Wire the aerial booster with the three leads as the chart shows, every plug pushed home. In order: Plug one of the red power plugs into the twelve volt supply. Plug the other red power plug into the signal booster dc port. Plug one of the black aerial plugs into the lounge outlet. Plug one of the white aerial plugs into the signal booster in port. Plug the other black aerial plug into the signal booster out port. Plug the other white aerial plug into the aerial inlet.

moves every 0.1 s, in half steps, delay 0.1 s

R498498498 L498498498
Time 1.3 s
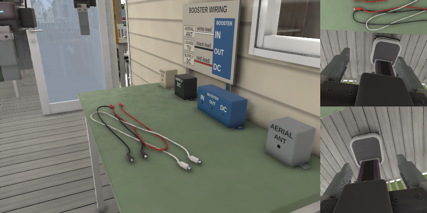C521 R426530376500600500526500403094e401409362 L434519478500600500526500403094e387414456

B503500501
B509500502
B518500504
B528501506
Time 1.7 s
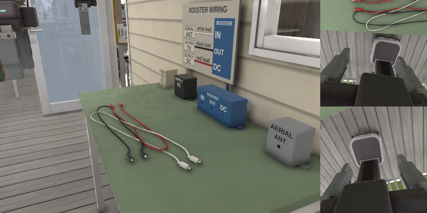C521 R428530377500600500526500403094e402409363 L435518479500600500526500404094e389414457

R506502502 B537501508
B545501510
B551502511
B557502512
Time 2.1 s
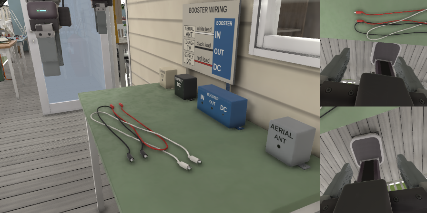C521 R445530384500600500529500404094e417409368 L449518486500600500529500404094e401414462

B561502513
B564502514
B565502514
B565502514
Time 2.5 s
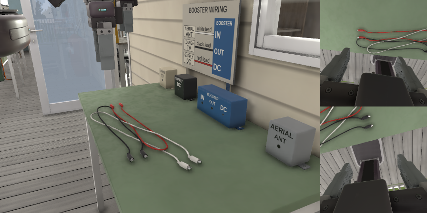C521 R470530396500600500532500405094e442409379 L470519498500600500532500405094e422414472

B563502514
B560502513
B556502512
B550502511
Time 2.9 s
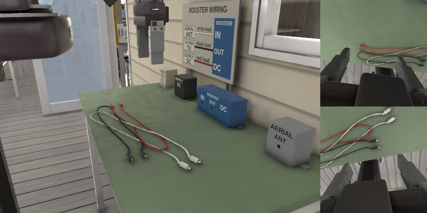C521 R494530409500600500536500407094e467409391 L491519511499600500536500407094e444414483

B543501510
B534501508
B526500505
B517500503
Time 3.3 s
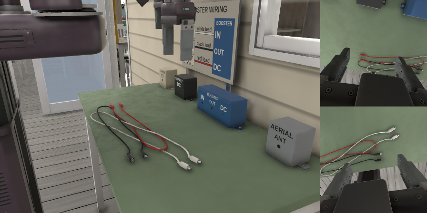C521 R510530419500600500538500408094e485409400 L504519520499600499539500408094e459414491

B508500502
hold
hold
hold
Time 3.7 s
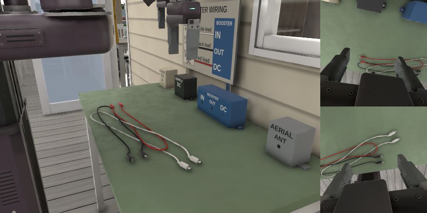C521 R512530420500600500539500408094e489409402 L506518522500600500539500408094e462414493

hold
hold
hold
hold
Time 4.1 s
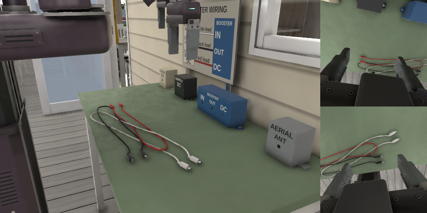C521 R513530420500600500539500408094e489409402 L506519522499600500539500408094e463414494

hold
L478516494500486500490
L460538488500470500480
L444554482500458500500
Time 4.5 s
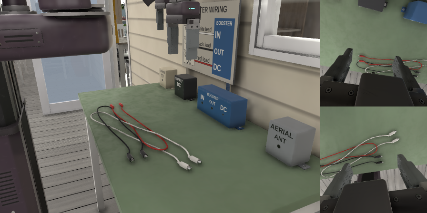C521 R513530420500600500539500408094e489409402 L503521521499600499545500411074e463414494

L434562480500452500490
L424570478500448500500
L422572478500444500489
L422572478502442500500
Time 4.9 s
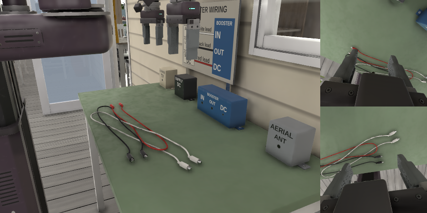C521 R513530420500600500539500408094e489409402 L489535517500600499574500433053e462416496

L422574478502442500490
L422574476500444500500
Re502500500 L422574478500444500490e500554534
Re504500500 L422574478502444500500e494562534
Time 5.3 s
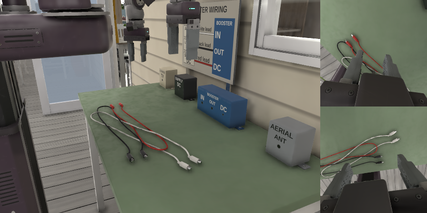C521 R513530420500600500539500408094e489409402 L473552512499600499595500469033e463424502

Re504500502 L426574478502444498497e496568540
Re504500502 L428576478500444498500e498578548
L432578480500444500500
L440576482500450502500
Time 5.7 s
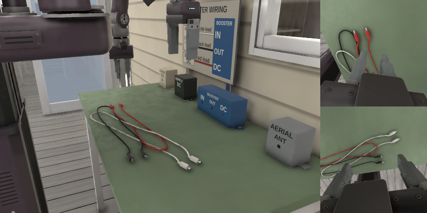C521 R513530420500600500539500408094e490409402 L458569508500600499599500511030e462439511

L450568484502456500500
L462556488502464500500
L470542490502472500500
L482524494502484500500
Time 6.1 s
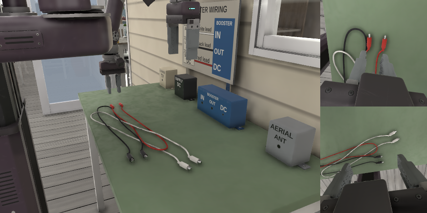C521 R513530420500600500539500408094e490409402 L448583505500600500591500540030e459456520

hold
L500498498500500500500
hold
hold
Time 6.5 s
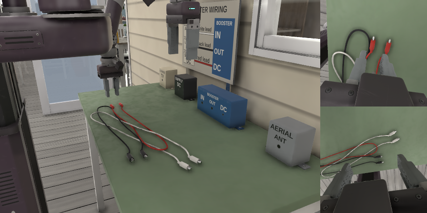C521 R513530420500600500539500408094e490409403 L447585505500600500589500545030e458460521

L498498500
hold
L498506498
L498518496500498500500
L496528494500496500500
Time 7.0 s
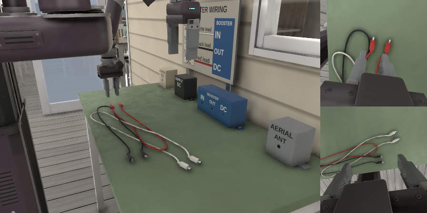C521 R513530420500600500539500408094e490409403 L447585505500600500590500545030e458461521

L494528494
L496522496500498500500
L498512498
L498506496
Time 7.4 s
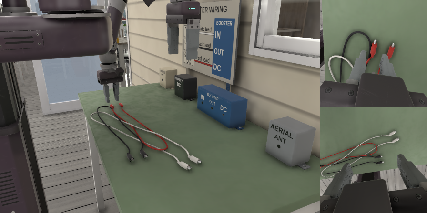C521 R513530420500600500539500408094e490409402 L446591504500600500589500546030e458467522

L498504498
L500504498
hold
L498500498
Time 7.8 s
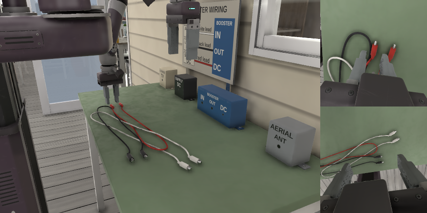C521 R513530420500600500539500408094e490409403 L446592504500600500588500547030e459469522

hold
hold
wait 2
L498496498
hold
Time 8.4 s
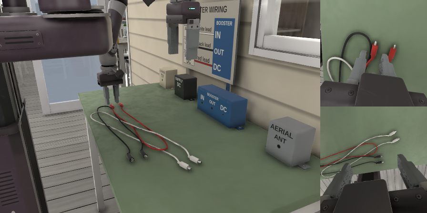C521 R513530420500600500539500408094e490409403 L446593504500600500588500547030e459469522

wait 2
L500500498
L500504498
L498506498
L498508498
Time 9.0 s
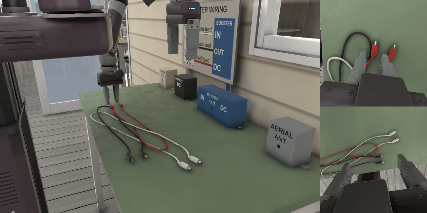C521 R513530420500600500539500408094e490409403 L446593504500600500588500547030e459469522

L500508498
L500508498
L498506498
L498506498
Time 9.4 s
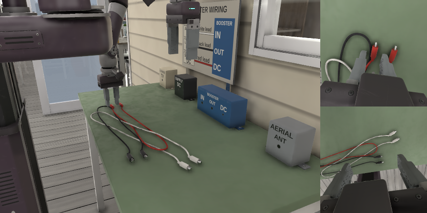C521 R513530420500600500539500408094e490409403 L446595504500600500588500547030e459471522

L500508498
L500508498
L498508500
L498506500
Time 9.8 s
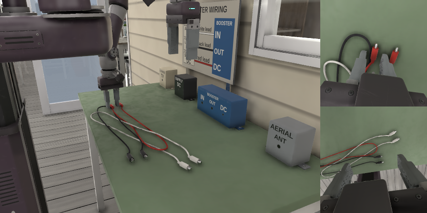C521 R513530420500600500539500408094e490409403 L446597504500600500588500547030e459473522

L498506498
L500508498
L500508498
L500508498
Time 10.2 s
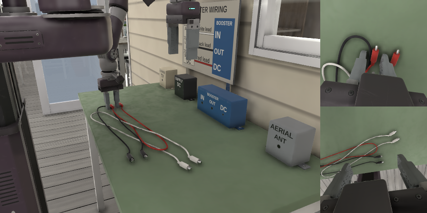C521 R513530420500600500539500408094e490409403 L446599504500600500588500547030e459475522

L498498498
hold
hold
hold
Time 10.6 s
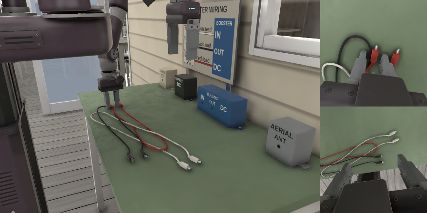C521 R513530420500600500539500408094e490409403 L446599504500600500588500547030e459475522

hold
hold
L498494502
L496490504502500500483
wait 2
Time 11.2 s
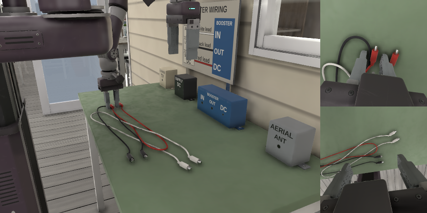C521 R513530420500600500539500408094e490409403 L446598504500600500589500547015e458474523

hold
L500498500500500500485
hold
hold
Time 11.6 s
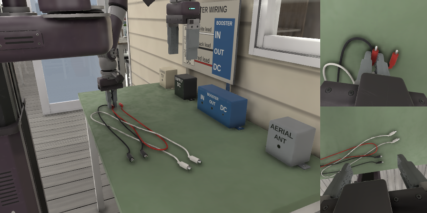C521 R513530420500600500539500408094e490409403 L446597504500600500589500547012e458474523

L498500498
L498500498
hold
hold
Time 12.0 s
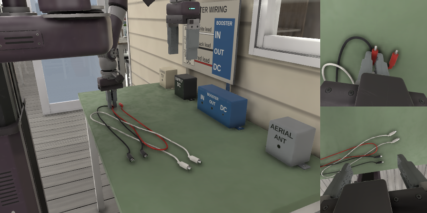C521 R513530420500600500539500408094e490409403 L446598504500600500588500547011e458474523

hold
L504470502500504500500
L514442508500512500500
L528432516500530500500
L542440526500548500500
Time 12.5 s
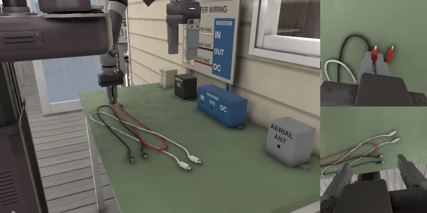C521 R513530420500600500539500408094e490409403 L447592506500600500590500543011e459467522

L558458538500558500500
L570476546500560500500
L576490550500562500500
L578496552500562500500
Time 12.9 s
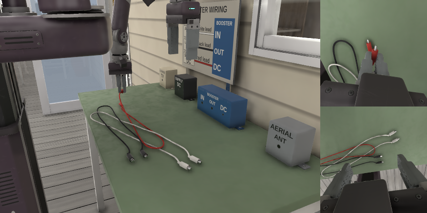C521 R513530420500600500539500408094e490409403 L458583513500600501600500506011e464456518

L578498552500562498500
L576498550500562498500
L576498550500562500500
Re502500500 L576498550500560500500e522516498
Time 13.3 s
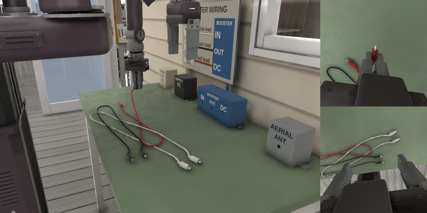C521 R513530420500600500539500408094e490409402 L475583524500600500592500461011e469456518

L576498550500560498500
L576498548502560498500
L570496544502556498500
L560498540502548498500
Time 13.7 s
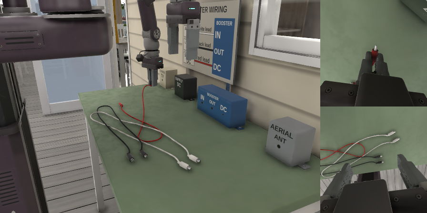C521 R513530420500600500539500408094e490409402 L491583535500600500566500425011e474460518

L548498532500540498500
L536498524500530500500
L520496512502516500500
hold
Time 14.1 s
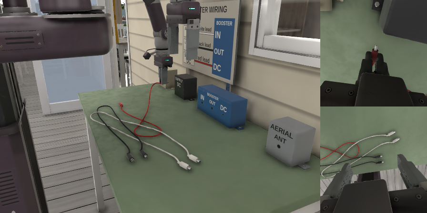C521 R513530420500600500539500408094e490409402 L502583543500600499541499409011e476465518

hold
L498498498
hold
L502502494
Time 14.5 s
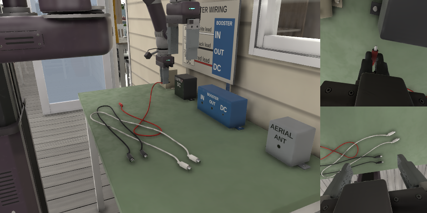C521 R513530420500600500539500408094e490409402 L503583543500600500539500408011e477465518

L508508482
L514514470
L516518462
L518518464
